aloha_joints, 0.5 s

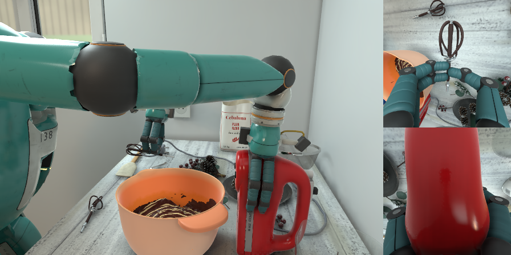R joints 89 48 -68 59 -90 92 -45, 593 -245 907, -9 2 -100, -27 -96 1, 70, tips 0 -43 146, 12 43 147, -12 46 147. L joints 78 35 -54 102 -93 92 149, 397 -11 913, -16 -24 -96, 32 90 -29, 0, tips 0 10 130, 12 -5 131, -12 -5 131. Torso joints 463. Base. Camera 388 -770 1195, 14 95 -27, 99 -15 0
[1.365, 0.609, -0.949, 1.782, -1.631, 1.602, 2.593, 0.00, 0.000, 0.010, 0.130, 0.012, -0.005, 0.131, -0.012, -0.005, 0.131, 1.554, 0.837, -1.189, 1.033, -1.568, 1.602, -0.782, 0.56, 0.000, -0.043, 0.146, 0.012, 0.043, 0.147, -0.012, 0.046, 0.147, 0.463, 0.000, 0.000, 0.000]

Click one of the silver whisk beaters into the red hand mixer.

[1.400, 0.484, -0.818, 1.576, -1.473, 1.509, 2.474, 0.00, 0.000, -0.011, 0.111, 0.012, 0.013, 0.118, -0.012, 0.014, 0.117, 1.551, 0.832, -1.190, 1.024, -1.565, 1.602, -0.788, 0.44, 0.000, -0.001, 0.131, 0.012, 0.008, 0.139, -0.012, 0.010, 0.139, 0.462, 0.000, 0.000, 0.000]
